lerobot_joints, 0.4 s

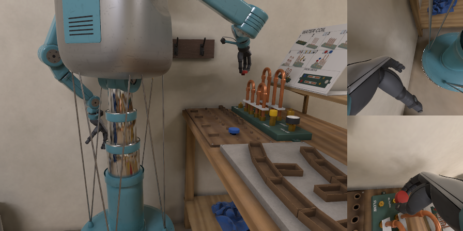R joints 45 47 -47 88 36 -64 42, 563 -331 992, 0 0 -100, 99 -14 0, 34, tips 15 22 124, 21 71 125, 4 72 125. L joints -26 15 -15 74 5 -38 17, 71 255 622, -52 0 -85, -85 0 52, 96, tips 15 12 123, 21 -106 124, 4 -106 125. Torso joints 437. Base. Camera -720 -690 1078, 83 50 -25, 52 -85 0
{"right_j1.pos": 45.1, "right_j2.pos": 46.6, "right_j3.pos": -46.9, "right_j4.pos": 88.4, "right_j5.pos": 36.0, "right_j6.pos": -63.9, "right_j7.pos": 41.5, "right_grip.pos": 36, "right_thumb_x.pos": 15.2, "right_thumb_y.pos": 22.1, "right_thumb_z.pos": 124.3, "right_index_x.pos": 21.3, "right_index_y.pos": 71.4, "right_index_z.pos": 125.1, "right_middle_x.pos": 4.4, "right_middle_y.pos": 71.5, "right_middle_z.pos": 125.0, "left_j1.pos": -26.3, "left_j2.pos": 14.6, "left_j3.pos": -15.1, "left_j4.pos": 74.5, "left_j5.pos": 4.9, "left_j6.pos": -37.5, "left_j7.pos": 16.8, "left_grip.pos": 100, "left_thumb_x.pos": 15.1, "left_thumb_y.pos": 12.0, "left_thumb_z.pos": 123.1, "left_index_x.pos": 21.2, "left_index_y.pos": -105.7, "left_index_z.pos": 124.2, "left_middle_x.pos": 4.1, "left_middle_y.pos": -106.2, "left_middle_z.pos": 125.3, "t1.pos": 436.5, "forward.pos": 0.0, "left.pos": 0.0, "turn_left.pos": 0.0}

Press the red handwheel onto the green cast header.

{"right_j1.pos": 43.0, "right_j2.pos": 37.3, "right_j3.pos": -49.1, "right_j4.pos": 70.4, "right_j5.pos": 31.5, "right_j6.pos": -50.8, "right_j7.pos": 37.5, "right_grip.pos": 20, "right_thumb_x.pos": 17.1, "right_thumb_y.pos": 39.5, "right_thumb_z.pos": 120.3, "right_index_x.pos": 20.4, "right_index_y.pos": 60.0, "right_index_z.pos": 123.0, "right_middle_x.pos": 4.3, "right_middle_y.pos": 65.6, "right_middle_z.pos": 124.0, "left_j1.pos": -26.3, "left_j2.pos": 14.7, "left_j3.pos": -15.1, "left_j4.pos": 74.4, "left_j5.pos": 4.9, "left_j6.pos": -37.5, "left_j7.pos": 16.8, "left_grip.pos": 100, "left_thumb_x.pos": 15.1, "left_thumb_y.pos": 12.0, "left_thumb_z.pos": 123.1, "left_index_x.pos": 21.2, "left_index_y.pos": -105.7, "left_index_z.pos": 124.2, "left_middle_x.pos": 4.1, "left_middle_y.pos": -106.2, "left_middle_z.pos": 125.3, "t1.pos": 436.5, "forward.pos": -0.1, "left.pos": 0.0, "turn_left.pos": 0.0}
